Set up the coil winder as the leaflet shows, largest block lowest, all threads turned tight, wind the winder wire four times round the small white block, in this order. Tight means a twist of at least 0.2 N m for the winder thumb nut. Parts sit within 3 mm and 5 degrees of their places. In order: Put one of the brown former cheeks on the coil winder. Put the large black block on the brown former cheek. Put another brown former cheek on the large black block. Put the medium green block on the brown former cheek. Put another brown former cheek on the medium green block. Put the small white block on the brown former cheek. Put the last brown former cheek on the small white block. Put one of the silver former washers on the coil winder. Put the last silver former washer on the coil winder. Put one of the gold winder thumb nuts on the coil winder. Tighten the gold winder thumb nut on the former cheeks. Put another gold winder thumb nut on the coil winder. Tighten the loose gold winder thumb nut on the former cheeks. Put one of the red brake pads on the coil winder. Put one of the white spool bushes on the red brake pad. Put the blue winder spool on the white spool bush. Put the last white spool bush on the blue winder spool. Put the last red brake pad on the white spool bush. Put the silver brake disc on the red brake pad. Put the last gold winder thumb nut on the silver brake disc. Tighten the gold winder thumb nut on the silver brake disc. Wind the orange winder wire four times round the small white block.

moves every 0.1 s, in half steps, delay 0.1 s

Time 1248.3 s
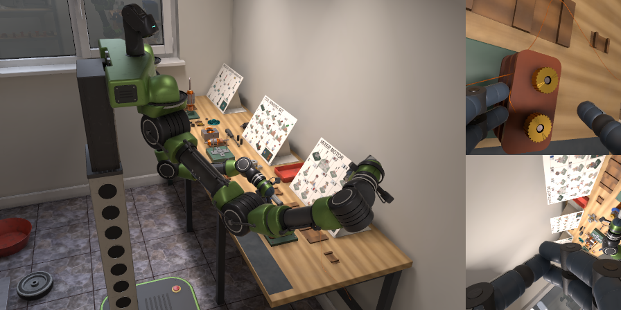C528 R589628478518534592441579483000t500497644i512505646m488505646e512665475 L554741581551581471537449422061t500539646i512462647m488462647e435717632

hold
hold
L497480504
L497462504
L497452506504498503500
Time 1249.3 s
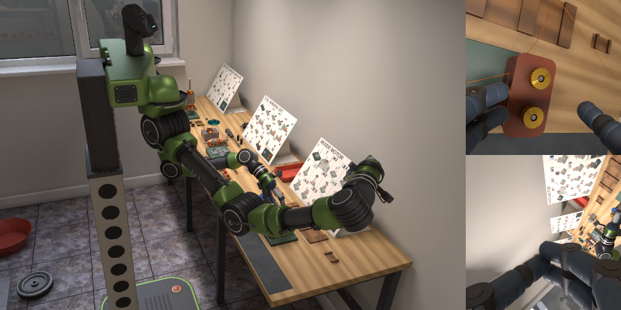C528 R589628478518534592441579483000t500497644i512505646m488505646e512665475 L553733582544587478542459419060t500539646i512462647m488462647e440715631

L499480503527494538500
L497480504528494540500
L496480502528494540500
L496480502528494540500
Ri500499500 L496480502527494538500
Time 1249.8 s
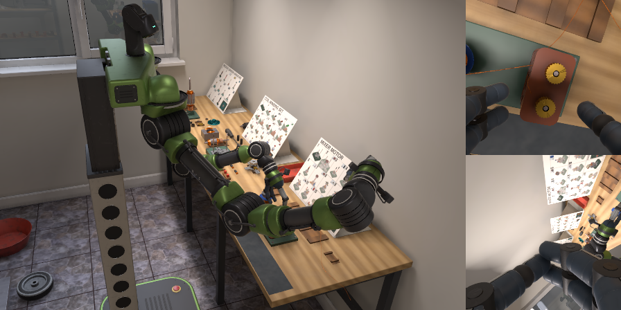C528 R589628478519534592441579483000t500497644i512505646m488505646e512665475 L553730583519598497553487416060t500539646i512462647m488462647e454709625

L496480502527494538500
L496482502526494536500
Ri500498499 L498484501524494533500
L496486502518496526500
L496488502515496519500
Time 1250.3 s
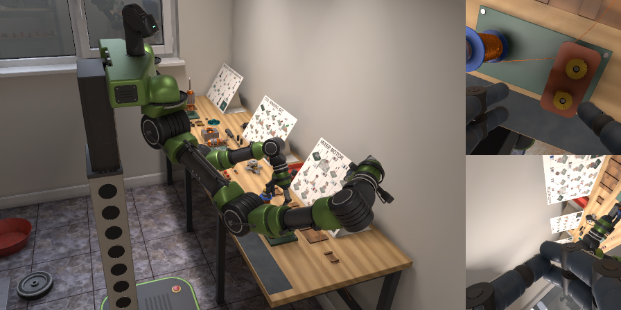C528 R589628478519534592441579483000t500498644i512506647m488505646e512665475 L552727584494599515556516419060t500539646i512462647m488462647e468699618

L496492502508498511500
hold
hold
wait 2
Lt500505501i500495501m500495501
Lt500517503i500485503m500485503
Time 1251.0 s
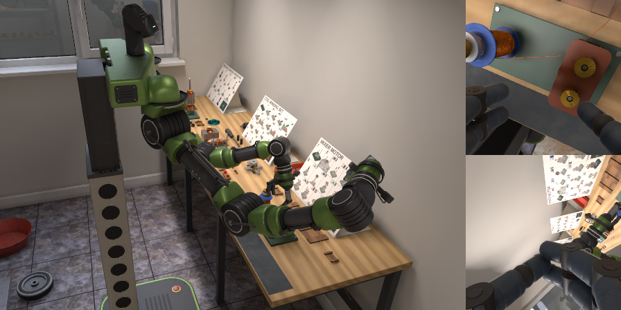C528 R589628478518534592441579483000t500498644i512506647m488505646e512665475 L552726584487597520555524420060t500539646i512462647m488462647e472695615

Lt500527502i500472502m500472502
Lt500527500i500471499m500471499
Lt500521497i500481498m500482498
Li500489497m500489497
hold
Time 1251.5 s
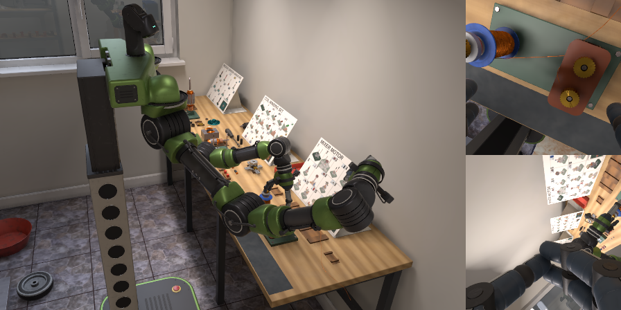C528 R589628478518534592441579483000t500498644i512506647m488505646e512665475 L552726584487597520555524420122t500570647i512431648m488431648e472695615

hold
Lt500496500i500503500m500503500
Lt500488500i500512500m500512500
Lm500512500
Lt500490499i500510499m500511499
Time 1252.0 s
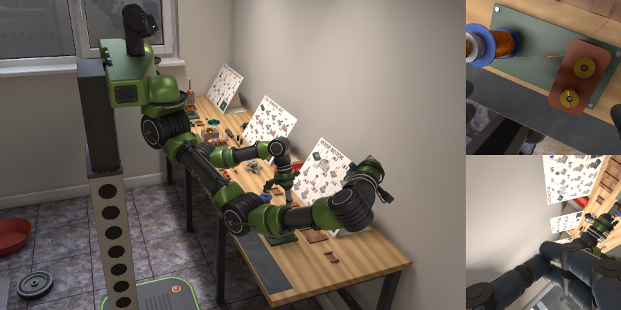C528 R589628478518534592441579483000t500498644i512506647m488505646e512665475 L552726584487597520555524420116t500567646i512435647m488435647e472695615

Lt500490499i500510499m500510499
Lt500489500i500511500m500511500
Lt500488500i500512500m500512500
Lt500488498i500513497m500513496
Lt500488494i500512493m500512492
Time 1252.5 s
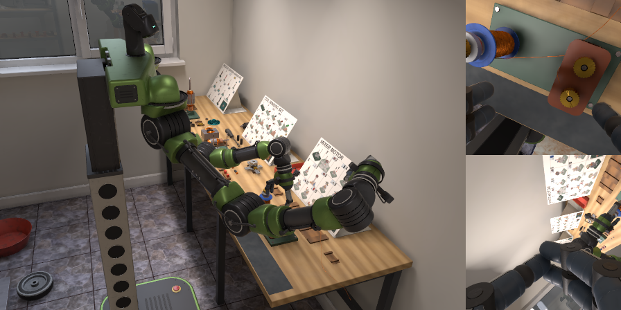C528 R589628478518534592441579483000t500498644i512506647m488505646e512665475 L552726584487597520555524420083t500551646i512451646m488451646e472695615

Lt500487488i500513487m500513486
Lt500487486i500512487m500512488
Lt500488490i500511491m500511492
Lt500489495i500511496m500511497
Lt500490498i500510499m500509499
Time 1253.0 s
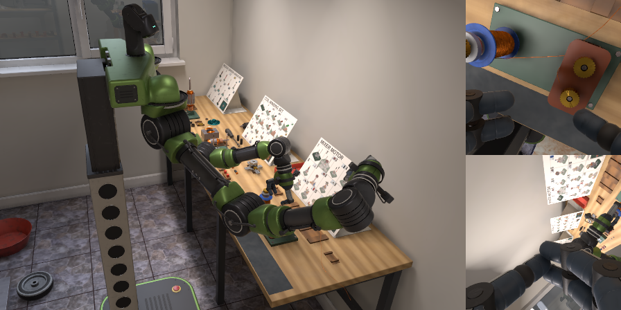C528 R589628478518534592441579483000t500498644i512506647m488505646e512665475 L552726584487597520555524420044t500531631i512470632m488471631e472695615

Lt500494499i500506499
Lt500498499i500501499m500501499
Lt500496498i500503499m500503499
Lt500498500i500502500m500502500
Lt500497499i500502499m500503499
Lt500495498i500504499m500505499
Lt500500501i500500501m500500501
Lt500501501i500500501m500499501
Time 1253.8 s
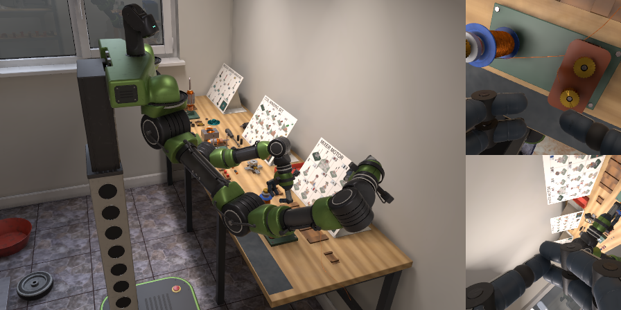C528 R589628478518534592441579483000t500498644i512506647m488505646e512665475 L552726584487597520555524420023t500521628i512480630m488481630e472695615

hold
L497508504
L496518505
L495528507
L494530505
L495530507
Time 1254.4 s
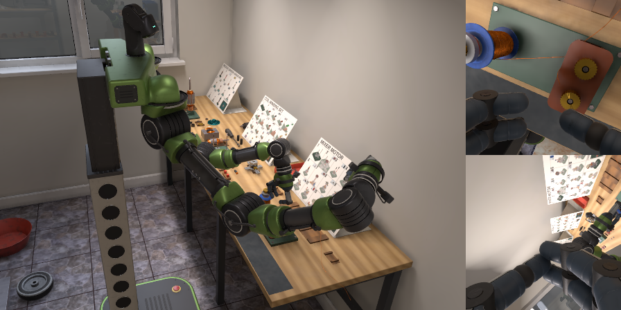C528 R589628478518534592441579483000t500498644i512506647m488505646e512665475 L552728584487597520555524420024t500521629i512480631m488480631e471695616

L494530505
L495530507
L496530505500500500500
L497530506
L494528505
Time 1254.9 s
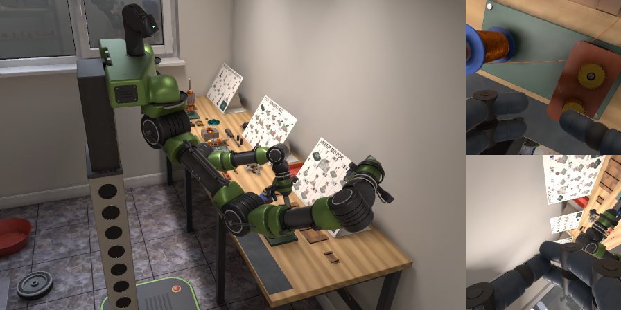C528 R589628478518534592441579483000t500498644i512506647m488505646e512665475 L551734585487597520555524420024t500521629i512480631m488480631e470697617

L496520505
hold
hold
hold
hold
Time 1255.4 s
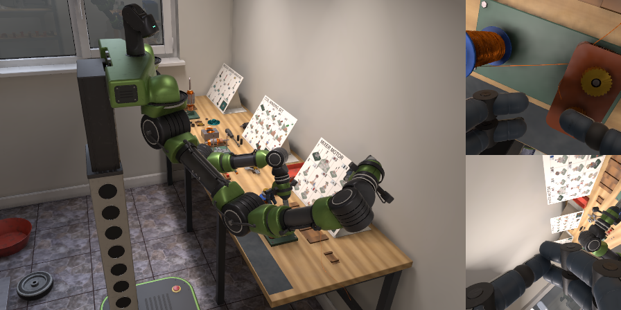C528 R589628478518534592441579483000t500498644i512506647m488505646e512665475 L551738586486597520555524420024t500521629i512480631m488480631e469698617

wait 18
L496514502
L496530500
L496540500
L496540500
L496534502
L496528502
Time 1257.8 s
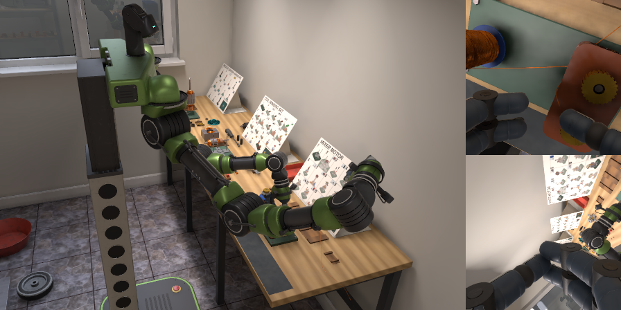C528 R589628478518534592441579483000t500498644i512506647m488505646e512665475 L551744586486597520555524420025t500521629i512480631m488480631e468699618

hold
hold
hold
hold
hold
hold
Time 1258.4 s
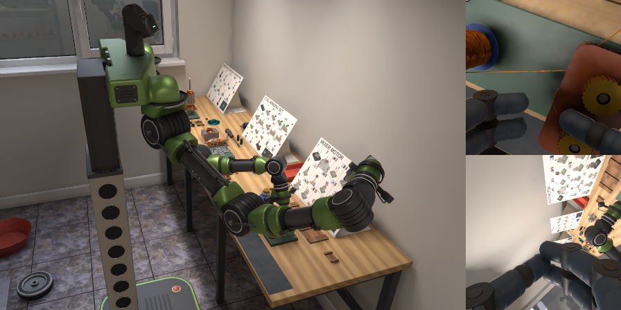C528 R589628478518534592441579483000t500498644i512506647m488505646e512665475 L551747586486597520555524420025t500521629i512480631m488480631e467699618

hold
L498500501
hold
L498502501
L498502501
hold
L496502502
L496502502
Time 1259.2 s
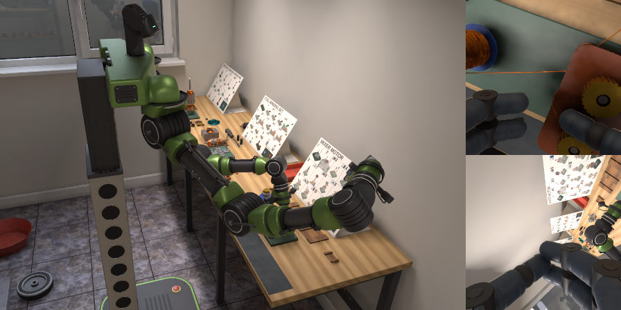C528 R589628478518534592441579483000t500498644i512506647m488505646e512665475 L551748586486597520555524420025t500521629i512480631m488480631e467699618

L496504502
L498504501
hold
L496504502t500501501
L495502503
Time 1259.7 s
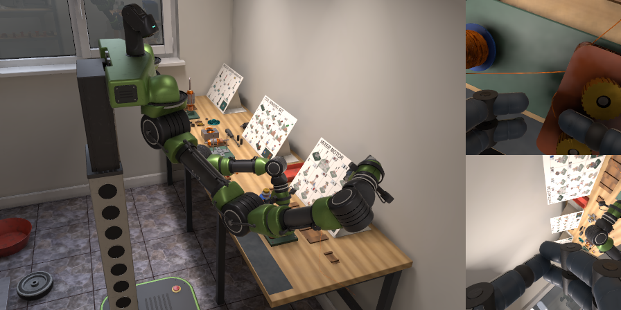C528 R589628478518534592441579483000t500498644i512506647m488505646e512665475 L551749586487597520555524420024t500520629i512480631m488480631e467699618

hold
L494500505t500502502
hold
L494502505t500502502
L494502505
L492502506
Lt500502501
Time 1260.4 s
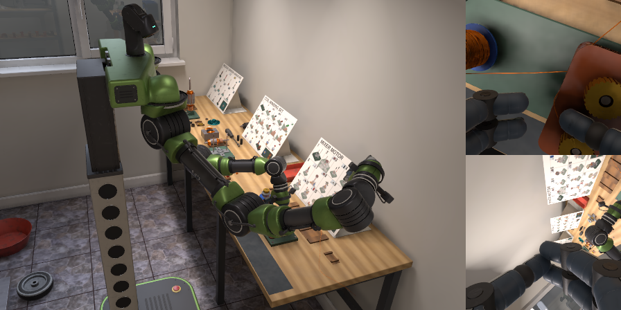C528 R589628478518534592441579483000t500498644i512506647m488505646e512665475 L550748586487597520555524420025t500521629i512480631m488480631e467700618

L492502506
hold
L494502505
L494502505
L494502505
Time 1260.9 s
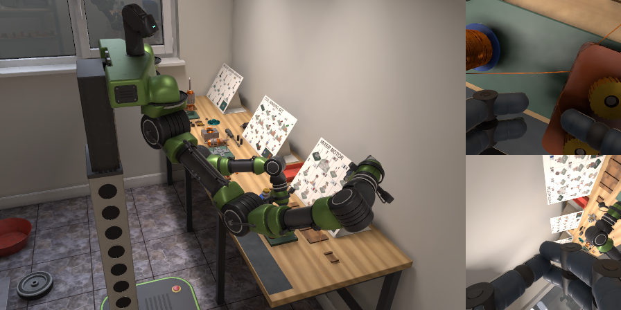C528 R589628478518534592441579483000t500498644i512506647m488505646e512665475 L550748587487597520555524420026t500522630i512480631m488480631e466700619

L492502506t500500501
hold
L492502506
hold
L494502505
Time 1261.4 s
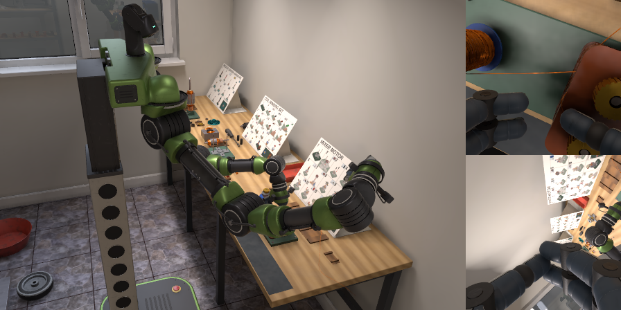C528 R589628478518534592441579483000t500498644i512506647m488505646e512665475 L549748587487597520555524420025t500522630i512480631m488480631e466701619

L494502505
L495502507
L493502508
hold
hold
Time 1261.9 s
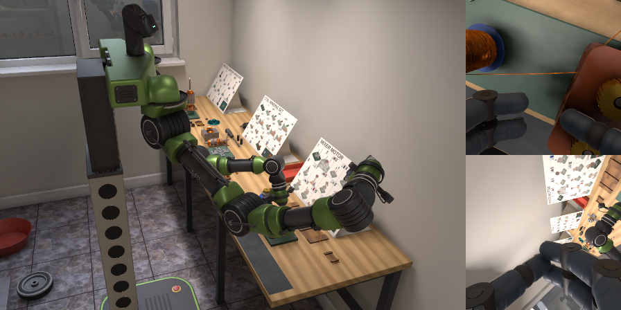C528 R589628478518534592441579483000t500498644i512506647m488505646e512665475 L549748588487597520555524420025t500522630i512480631m488480631e465701619

Lt500499500
L495502503
hold
Lt500499499
hold
hold
Lt500498500
L494502505
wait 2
L494502505
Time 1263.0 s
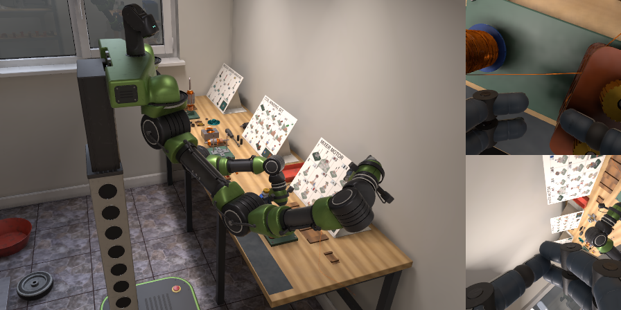C528 R589628478518534592441579483000t500498644i512506647m488505646e512665475 L549748588487597520555524420025t500521629i512480631m488480631e465702620

hold
L492502506
hold
hold
L496500505
L495498503t500501500
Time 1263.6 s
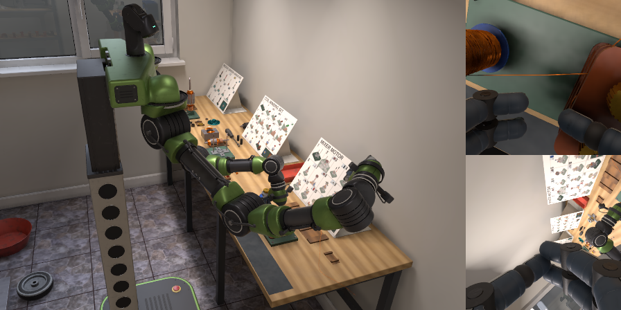C528 R589628479518534592441579483000t500498644i512506647m488505646e512665475 L548749589486597520555524420023t500520629i512480631m488480631e464702620

L495498503
hold
L496500502t500501501
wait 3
Lt500501501
L496496502
L496492505t500502501
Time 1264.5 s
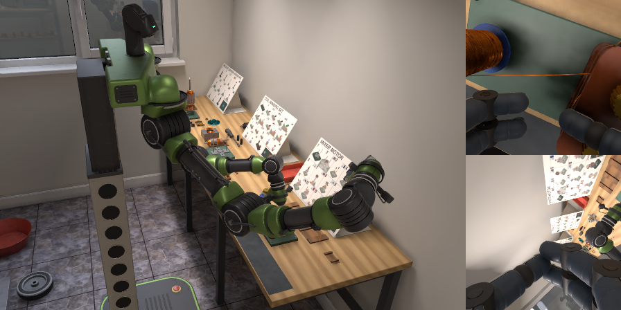C528 R589628478518534592441579483000t500498644i512506647m488505646e512665475 L548749590486597520555524420024t500521629i512480631m488480631e464702620

L494484505t500502500
L496472505
L496462502t500500499
L498458501t500499500
L498464501t500499500
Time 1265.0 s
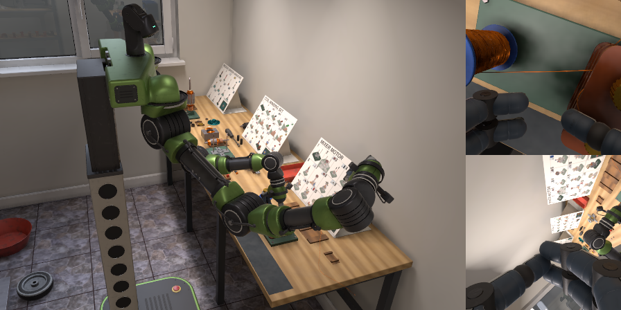C528 R589628478518534592441579483000t500498644i512506647m488505646e512665475 L547744590487597520555524420026t500523629i512480631m488480631e464702620

L498476501
hold
hold
hold
L500502496500494500500
L502506487500488500500
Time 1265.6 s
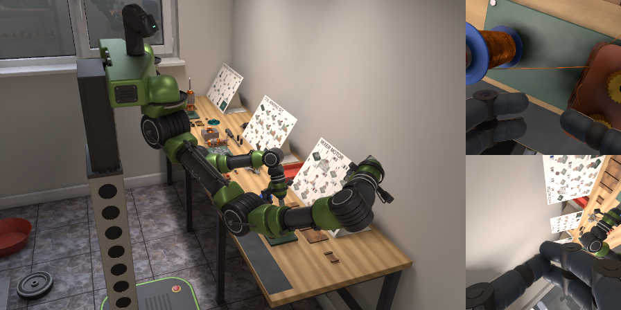C528 R589628478518534592441579483000t500498644i512506647m488505646e512665475 L547741590487597520555524420025t500522630i512480631m488480631e465702620

L504512482500480500500
L505514479500476500500
L504514482500480500500
L504514486500486500500
L501514493500492500500
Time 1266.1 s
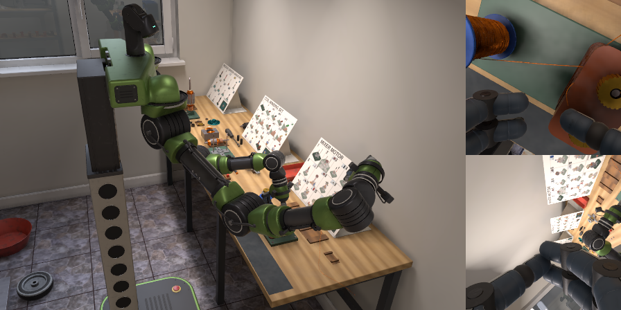C528 R589628478518534592441579483000t500498644i512506647m488505646e512665475 L549743587484597518564525427025t500522630i512480631m488480631e466701618

L499516498
L497518499
L498518501
hold
L498506501
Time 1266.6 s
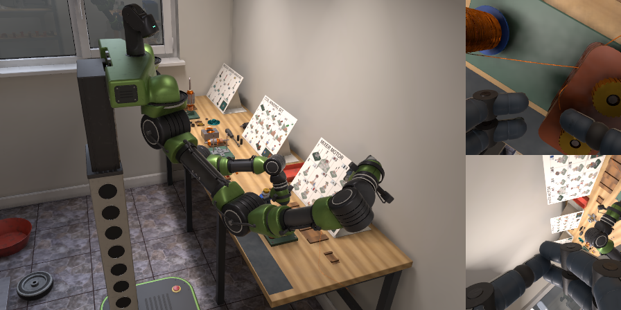C528 R589628478518534592441579483000t500498644i512506647m488505646e512665475 L549747586483597518567525430025t500522630i512480631m488480631e466700618

hold
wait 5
L496500502
L496502502
L496506502
L496508502
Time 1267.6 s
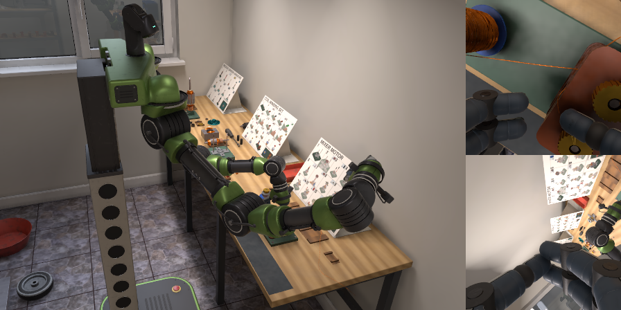C528 R589628478518534592441579483000t500498644i512506647m488505646e512665475 L549748586483597518567525430025t500522630i512480631m488480631e466700618

L498510501
hold
L496508502500500500500
L495506503
Lt500502502
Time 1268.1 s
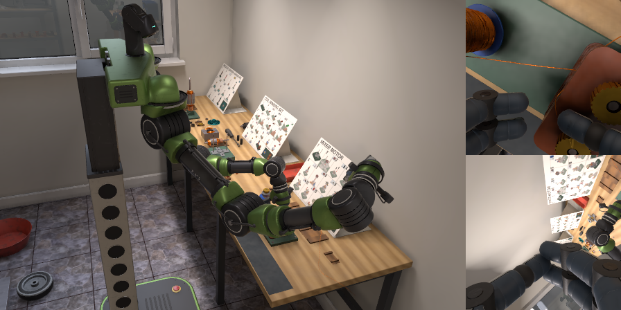C528 R589628478519534592441579483000t500498644i512506647m488505646e512665475 L549749585483597517567524430023t500520628i512480631m488480631e466700618

L495506503t500503502
hold
Lt500503503
L494508505t500504503
hold
L492508506
L492508506t500505503
L492508506
L492508506t500505504
L490508507
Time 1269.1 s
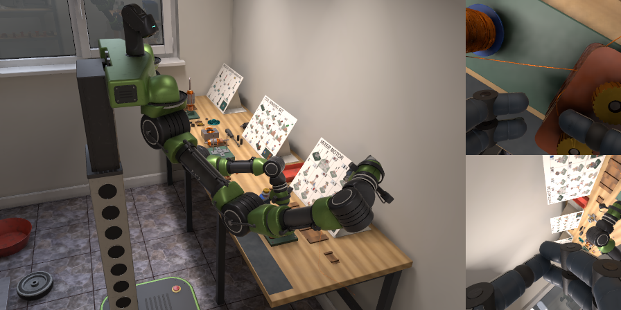C528 R589628478518534592441579483000t500498644i512506647m488505646e512665475 L549749586484597517567523430024t500521628i512480631m488480631e465701618

hold
hold
L491510509
hold
L491508509
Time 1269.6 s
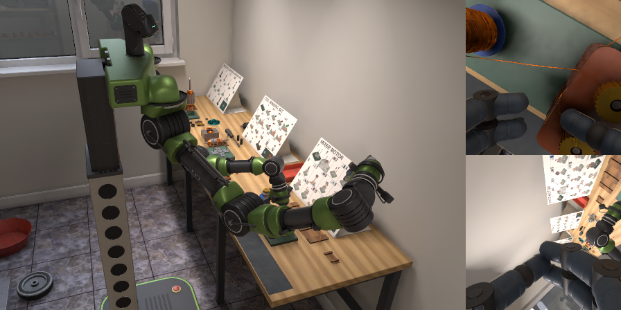C528 R589628478518534592441579483000t500498644i512506647m488505646e512665475 L549748586484597517567523430026t500522630i512480631m488480631e465701618

L491508509
L490510507t500502502
L490510507
L490510507
L490508507t500501502
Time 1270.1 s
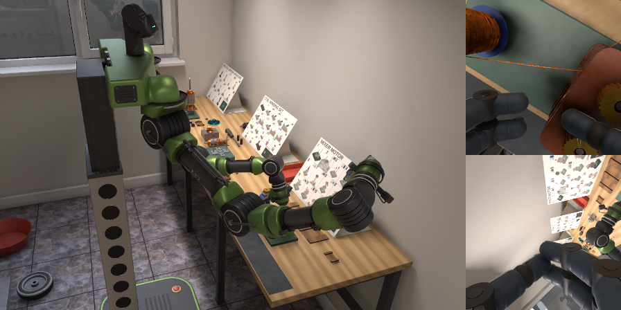C528 R589628478518534592441579483000t500498644i512506647m488505646e512665475 L548748587484597517567523430026t500523630i512480631m488480631e464702619

L490508507
L490508507
hold
L493508508t500501501
L493508508
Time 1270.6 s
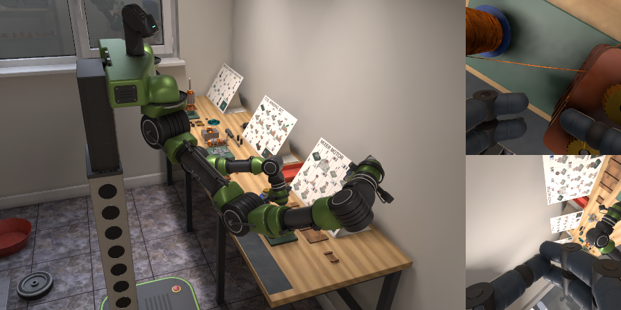C528 R589628478518534592441579483000t500498644i512506647m488505646e512665475 L548748587484597517567523430025t500522630i512480631m488480631e464702619

hold
L492506506
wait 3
Lt500500501
L494508505
hold
L492506506
hold
L491508509t500499500
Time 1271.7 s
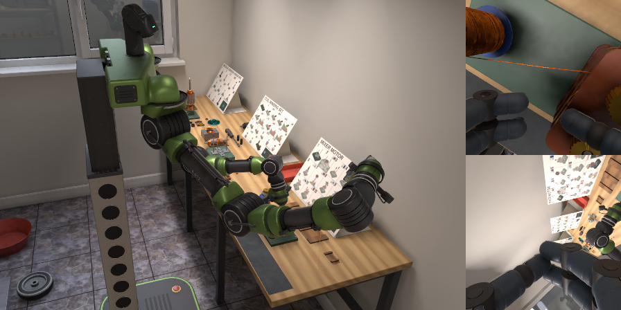C528 R589628478518534592441579483000t500498644i512506647m488505646e512665475 L547748588484597517567524430025t500522630i512480631m488480631e464702619

hold
L493506508
L494504505
L494504505
L493504504t500502502
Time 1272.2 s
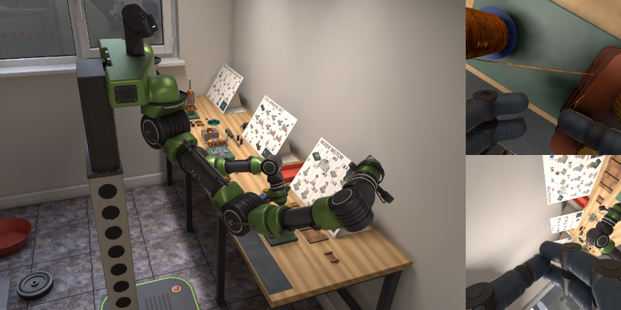C528 R589628479518534592441579483000t500498644i512506647m488505646e512665475 L547749589483597517567524430023t500520629i512480631m488480631e463703620

L493506504
Lt500503502
hold
hold
Lt500504502
hold
